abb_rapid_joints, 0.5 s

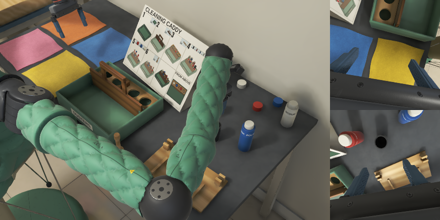R joints 63 106 -57 119 99 -91 40, 479 -674 1020, 3 1 -100, -41 -91 -2, 75. L joints 84 44 -72 125 103 -82 -22, 584 37 1025, -9 -39 -92, -98 22 0, 110. Torso joints 582. Base. Camera -372 -985 1929, 59 35 -72, 51 -86 0
T_ROB_R: MoveAbsJ [63.3,105.6,-56.9,119.0,99.3,-91.1,39.6], vmax, fine, tool0;
T_ROB_R: g_MoveTo 74.7;
T_ROB_L: MoveAbsJ [83.5,44.1,-71.7,125.2,102.6,-81.7,-21.5], vmax, fine, tool0;
T_ROB_L: g_MoveTo 110.0;
Set_torso [581.6];
Set_base [0.0,0.0,0.0];

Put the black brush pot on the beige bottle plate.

T_ROB_R: MoveAbsJ [72.6,103.5,-65.8,117.9,97.4,-92.9,36.5], vmax, fine, tool0;
